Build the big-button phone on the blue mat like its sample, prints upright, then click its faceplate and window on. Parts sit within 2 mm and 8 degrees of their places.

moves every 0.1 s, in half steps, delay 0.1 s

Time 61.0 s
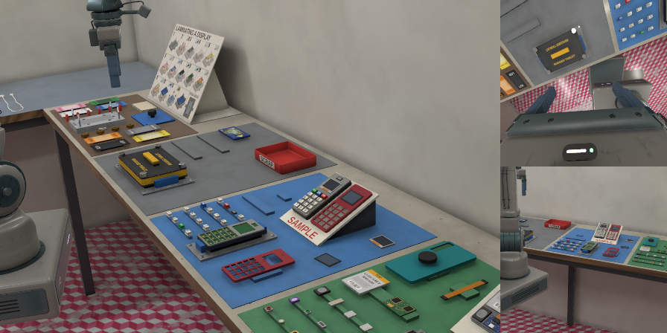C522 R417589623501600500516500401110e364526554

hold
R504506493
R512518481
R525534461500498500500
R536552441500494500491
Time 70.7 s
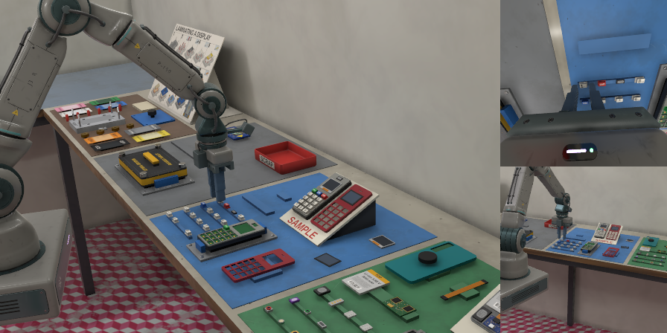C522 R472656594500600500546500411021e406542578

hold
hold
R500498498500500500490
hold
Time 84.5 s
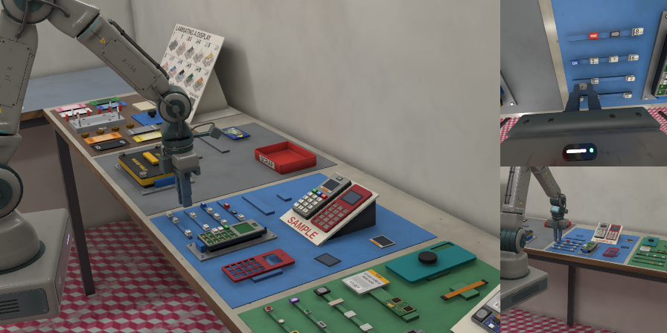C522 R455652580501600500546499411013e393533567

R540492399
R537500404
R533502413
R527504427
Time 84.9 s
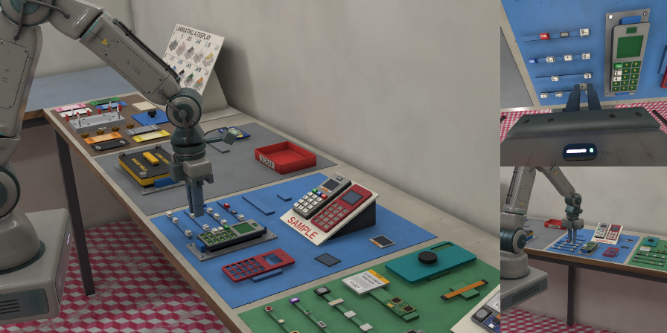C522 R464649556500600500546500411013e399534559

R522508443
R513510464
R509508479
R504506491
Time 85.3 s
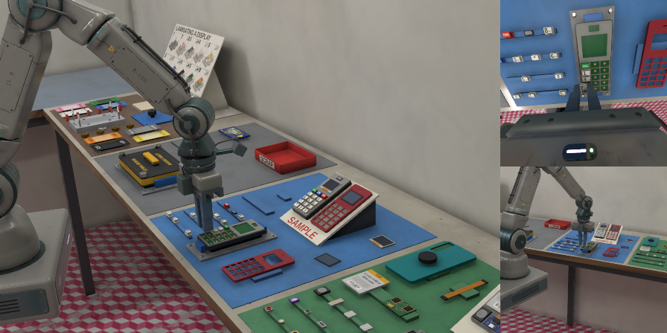C522 R468651546500600500546500411013e402535557

hold
hold
hold
hold
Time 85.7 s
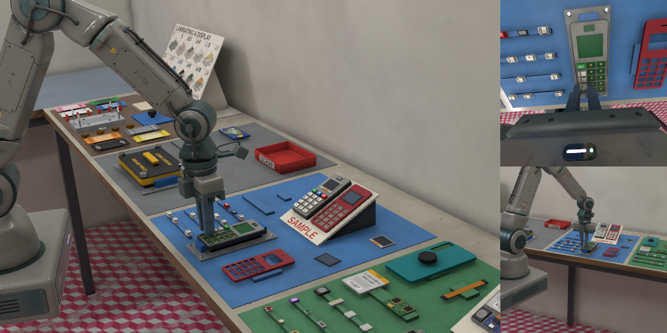C522 R469652545500600500546500411013e403536557

R498502500
R499506502
R500508502
R500506500
hold
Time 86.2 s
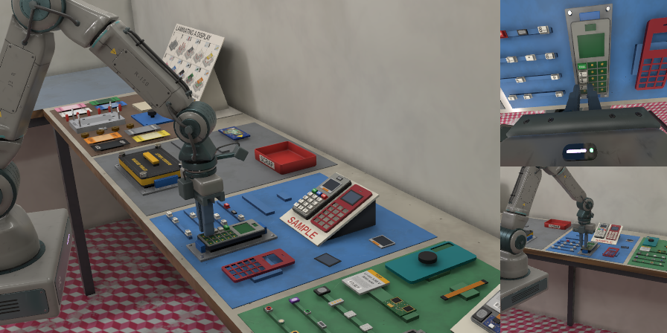C522 R468653545501600500546500411013e404536557

hold
R502502500
R502500500
R502502500
R502504500
hold
R502504500
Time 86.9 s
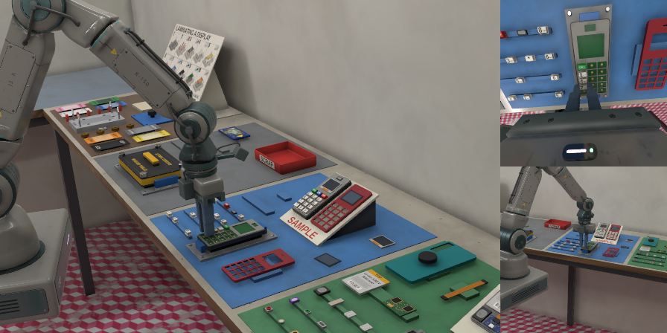C522 R469653545500600500546500411013e404536557

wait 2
R500502500
R498500499
hold
R500504500
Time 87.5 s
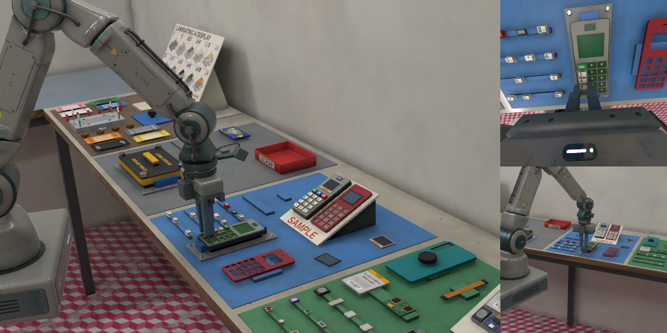C522 R468653545500600500546500411013e404536557

hold
hold
hold
R500500500500500500505
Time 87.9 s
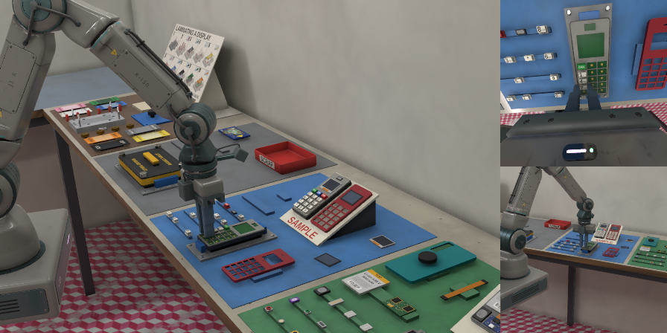C522 R468653545500600500546500411013e404536557

hold
hold
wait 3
R500486500
R500468502
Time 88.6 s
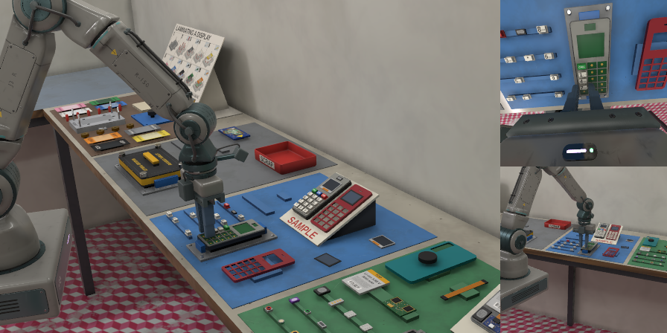C522 R468653545500600500546500411018e404536557

R502446514
R502434532
R505446561
R507468583500500500503
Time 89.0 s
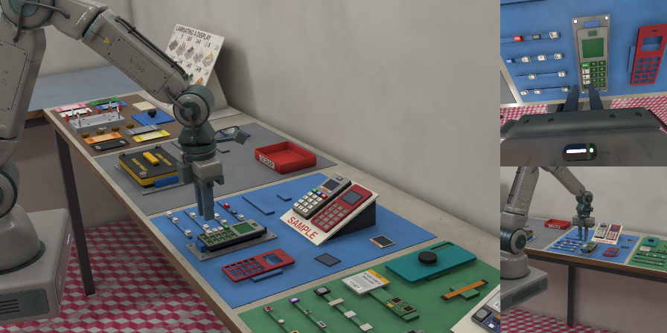C522 R469643548501600500546499411018e398533557

R509496593
R508516589e516512537
R507540568
R503554545
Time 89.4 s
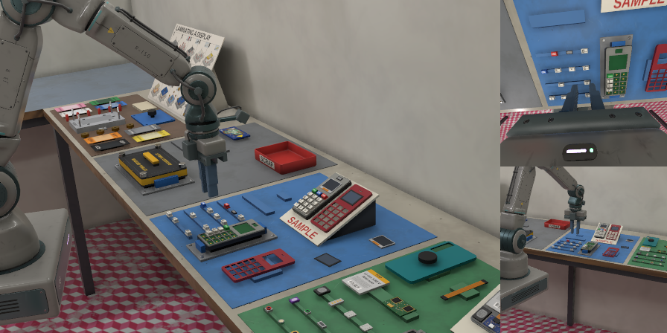C522 R470640567501600499546499411021e397534563

R501556520
R502546508
R500532502
R500520498
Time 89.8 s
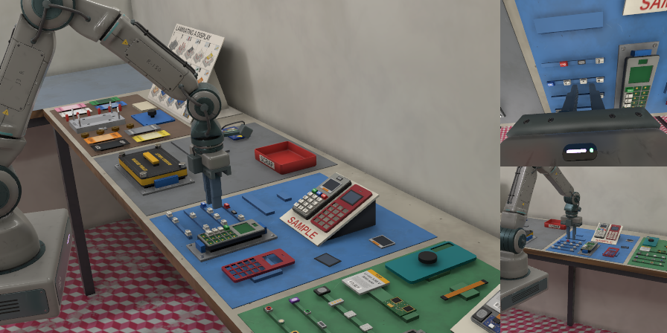C522 R471652573500600500546499411021e404538568

R500510498
hold
hold
hold
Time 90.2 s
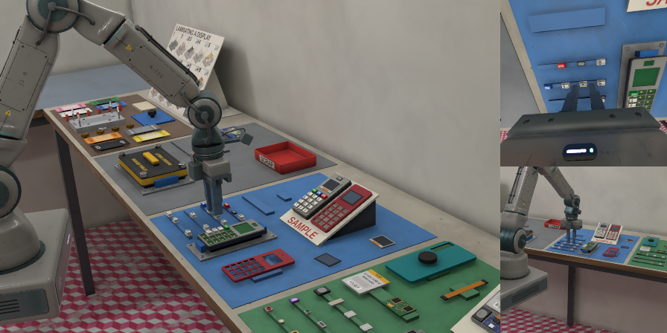C522 R471654573501600500546499411021e405538568

hold
R500508500
R500514500
R500514500
R500510500
hold
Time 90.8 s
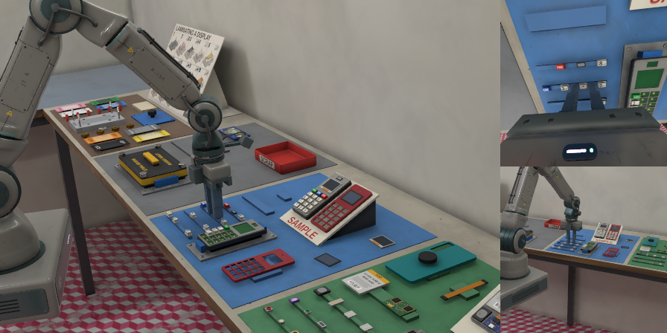C522 R471656573501600500546499411021e406539568

hold
R498500500500500500490
hold
hold
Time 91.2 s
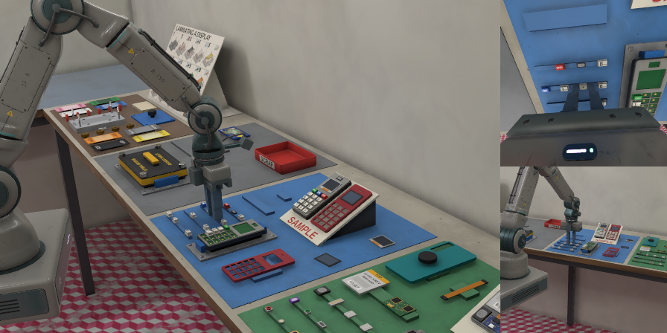C522 R471657573501600500546500411012e407539568

hold
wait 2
R501484498
R500468492
R494454470
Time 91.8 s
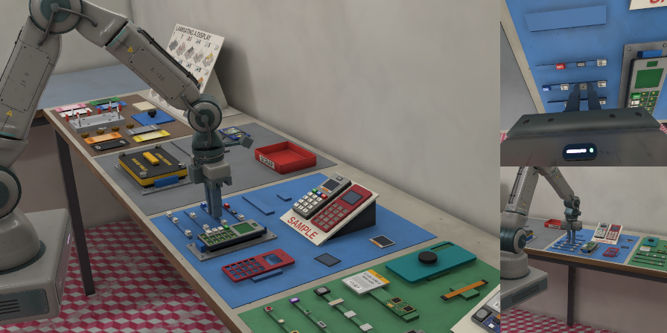C522 R471655573501600500546499411013e406539568

R490452447
R487464425
R484484413
R484500415
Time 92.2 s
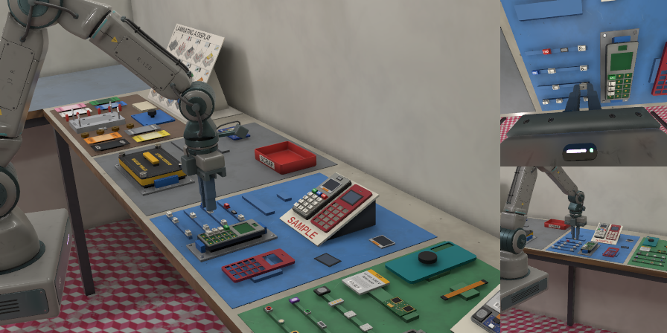C522 R468646558501600500546500411013e399534560

R487508425
R489516443
R492520461
R495520479
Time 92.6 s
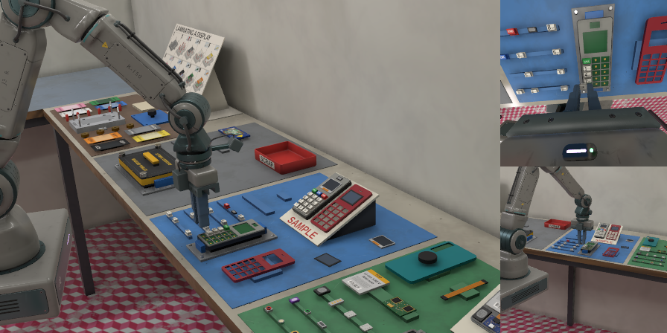C522 R466649545501600500546500411013e400534556

R498516490
hold
R500502500
R500500500
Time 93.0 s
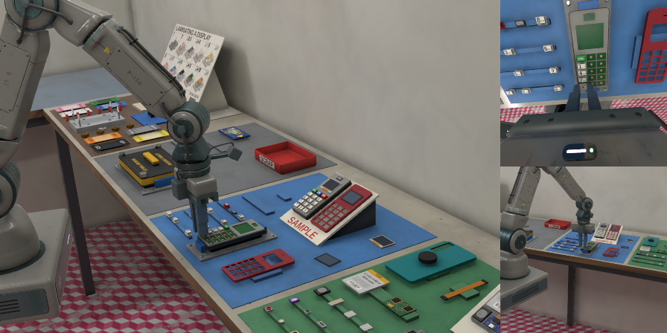C522 R465652544500600500546500411013e401534556

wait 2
R500502500
R500504502
R500506502
R500506500
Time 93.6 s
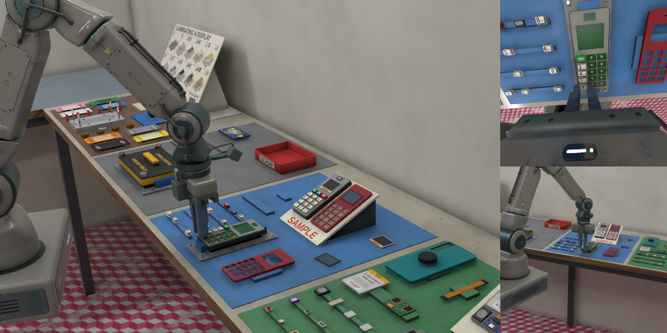C522 R466652544501600500546499411013e402535556

hold
R500504498
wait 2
R500502498
R501500498
hold
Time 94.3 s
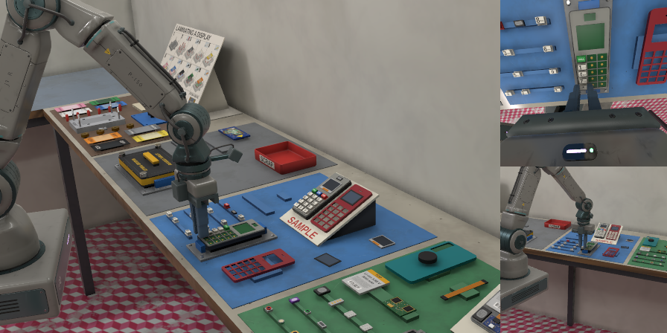C522 R466653544501600500546500411013e402535556

R500504500
hold
hold
hold
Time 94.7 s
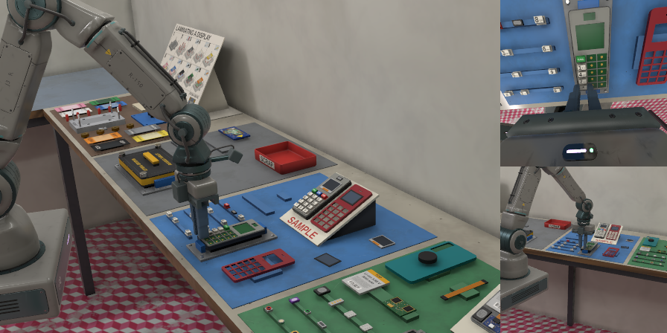C522 R466653544501600500546500411013e402535556

R500500500500500500505
hold
hold
hold
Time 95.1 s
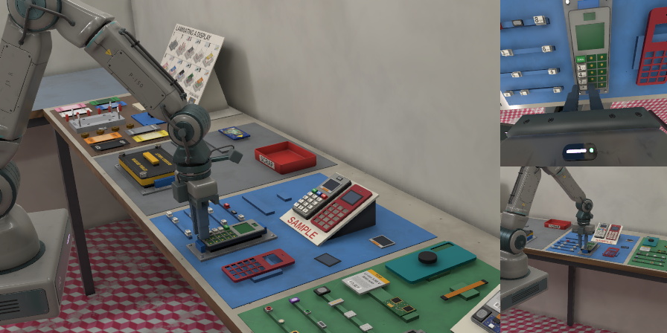C522 R466653544501600500546500411018e402535556

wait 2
R500484500
R501466506
R505446521
R510436541
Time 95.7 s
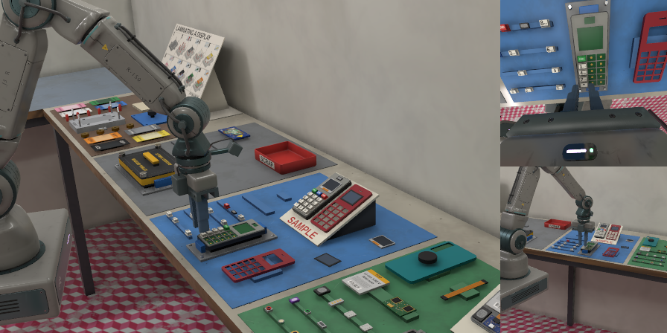C522 R466648545501600500546499411018e400534556

R517446566
R520468586
R523486597
R523498599500500500503
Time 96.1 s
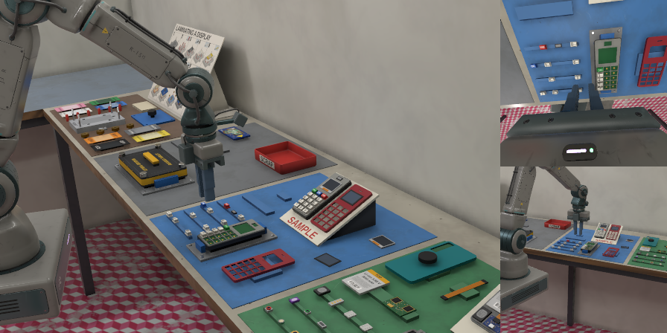C522 R470638560501600499546499411018e395532559

R522510595e526518543
R521524590
R517540574
R513552552502502500500
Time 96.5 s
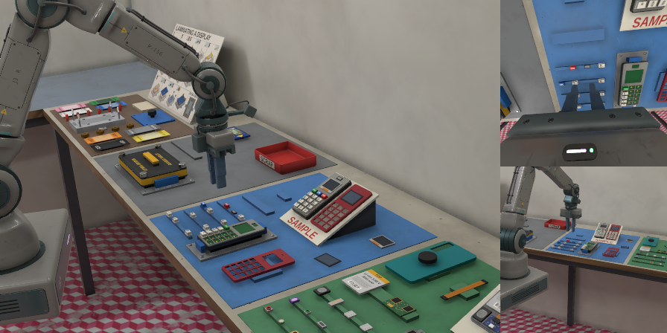C522 R474642580501600499546499411021e400536567

R507552529
R502546514500500500500
R501534504
R502522501
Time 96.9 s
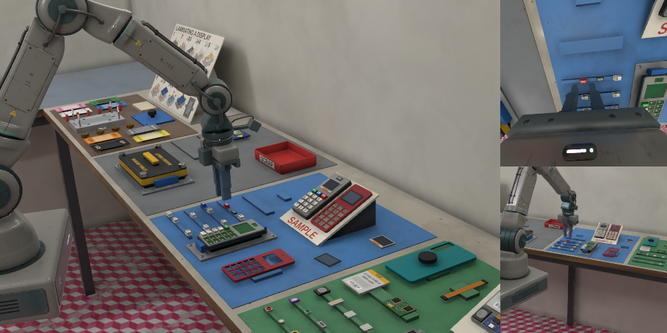C522 R476652586500600499545499411021e407540573

hold
hold
R500500500
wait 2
R500508500
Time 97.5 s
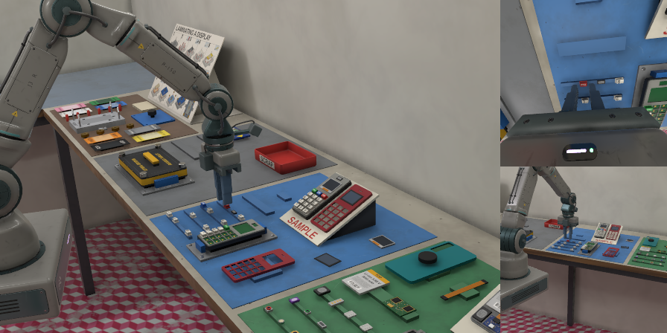C522 R476654586500600500545499411021e408541573

R500516500
R500514500
R500508498
hold
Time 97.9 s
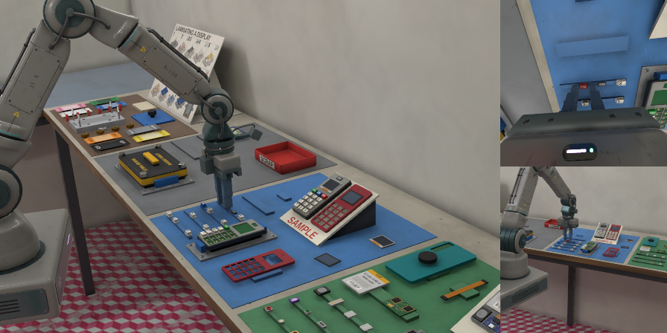C522 R476657586500600499545499411021e410542574

R500502500
R498500500500500500490
hold
R500500500
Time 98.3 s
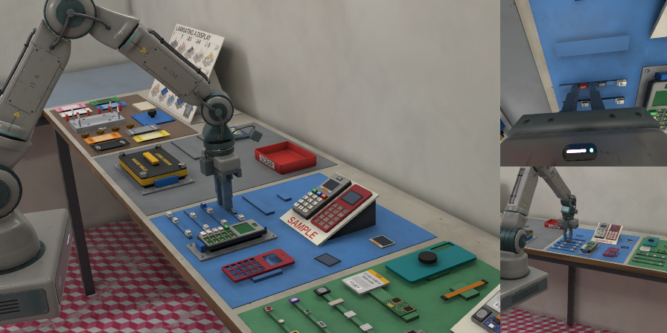C522 R476657586500600500545499411021e410542574

hold
hold
hold
R501486496
R503470487
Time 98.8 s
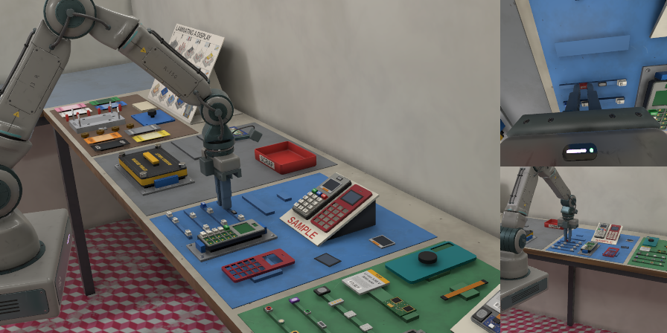C522 R476656586500600499545499411013e409542574

R505462462
R508464434
R511476415
R511488404
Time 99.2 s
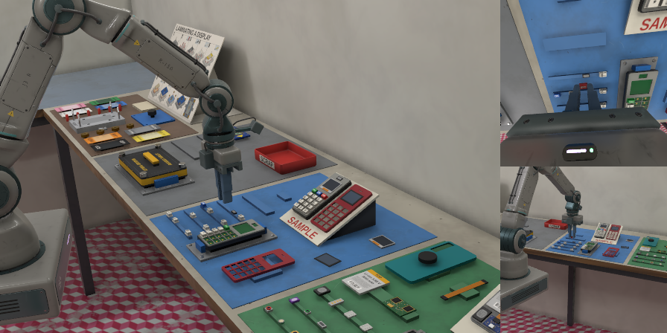C522 R477649576501600500545499411013e407539569

R512498402
R511500404
R509502413
R509504423
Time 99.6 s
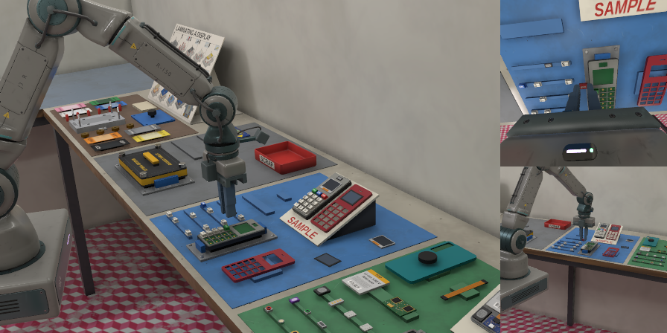C522 R480649555500600500545500411013e408539561

R507508438
R505510453
R503510472
R502510485e509506504
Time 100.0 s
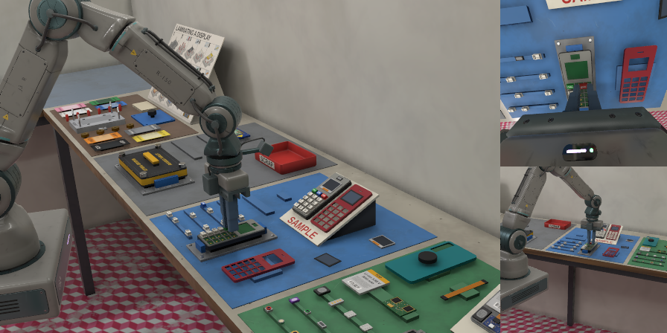C522 R481650543500600500545500411013e411540556

R502506493
hold
R500500500
hold
hold
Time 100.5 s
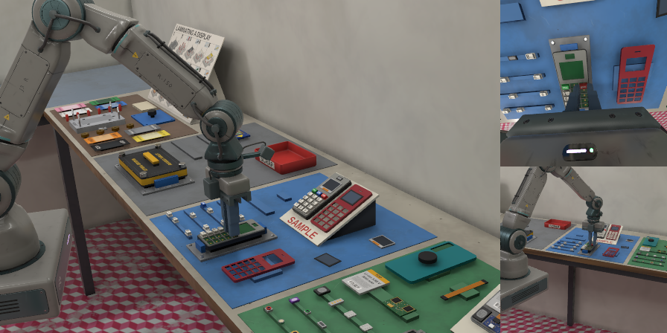C522 R481652541500600500545499411013e412541556

hold
R500502500
R498506500
R498508499
R500508498
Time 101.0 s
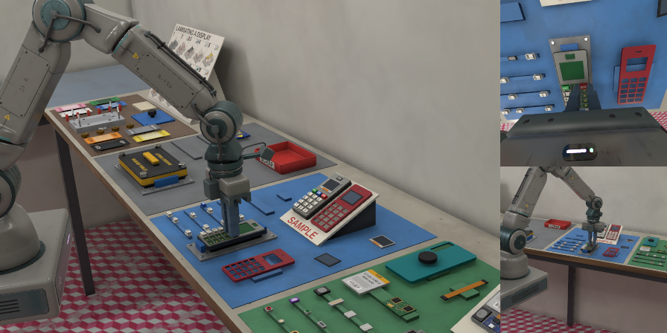C522 R481652542500600499545499411013e413541556

hold
hold
hold
R500502500500500500505
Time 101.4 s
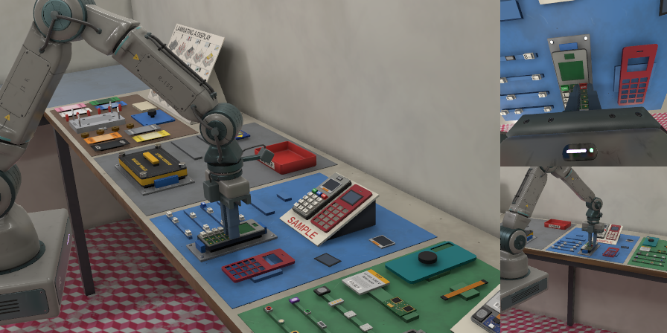C522 R481653541500600500545499411013e413541556

hold
hold
hold
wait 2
R500482500
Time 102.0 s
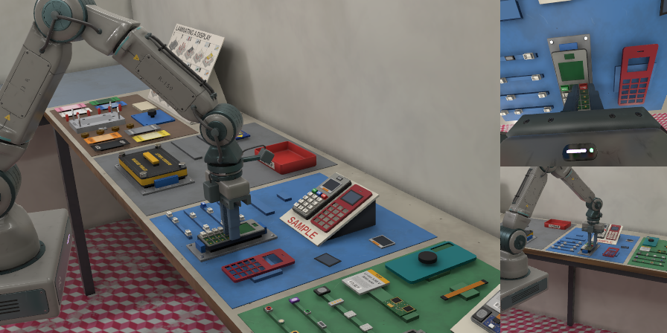C522 R481653541500600500545499411018e413541556

R499460504
R494434516
R490418532
R480426557
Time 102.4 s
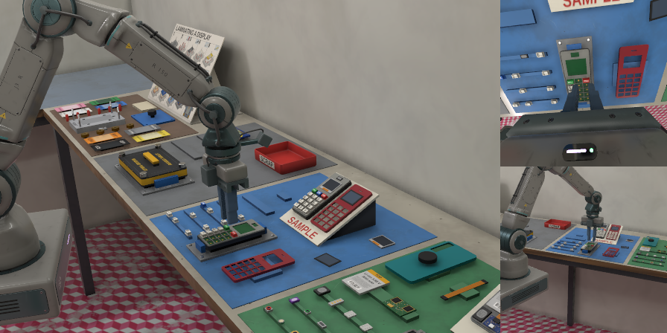C522 R480640545501600499545499411018e405537557

R471448582
R467474597
R464494602500500502503
R464514600
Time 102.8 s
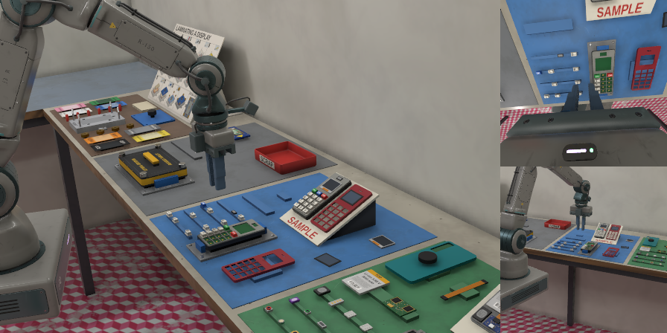C522 R474633562501600499545499411018e398533560

R466532593
R475554572
R483570546
R491570523
